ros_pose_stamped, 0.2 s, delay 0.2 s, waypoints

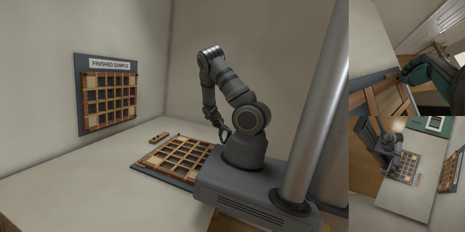R 165 -335 864, -5 0 -100, -87 -48 4, 7, tips 13 30 104, 20 48 105, 5 50 105. Base. Camera 71 606 1236, 39 -88 -27, -90 -43 9
pose: {position: {x: 0.1652, y: -0.3355, z: 0.8636}, orientation: {x: 0.861, y: -0.508, z: -0.021, w: 0.011}}
gripper: {position: 0.0067}
thumb: {thumb_x: 0.0133, thumb_y: 0.0297, thumb_z: 0.1043}
index: {index_x: 0.0201, index_y: 0.0479, index_z: 0.1053}
middle: {middle_x: 0.0051, middle_y: 0.0502, middle_z: 0.1051}
base: {forward: 0.0000, left: 0.0000, turn_left: 0.000}

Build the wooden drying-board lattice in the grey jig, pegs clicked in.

pose: {position: {x: 0.1630, y: -0.3354, z: 0.8563}, orientation: {x: 0.860, y: -0.509, z: -0.017, w: 0.010}}
gripper: {position: 0.0000}
thumb: {thumb_x: 0.0150, thumb_y: 0.0406, thumb_z: 0.1009}
index: {index_x: 0.0186, index_y: 0.0417, index_z: 0.1032}
middle: {middle_x: 0.0050, middle_y: 0.0444, middle_z: 0.1028}
base: {forward: 0.0007, left: 0.0001, turn_left: 0.000}
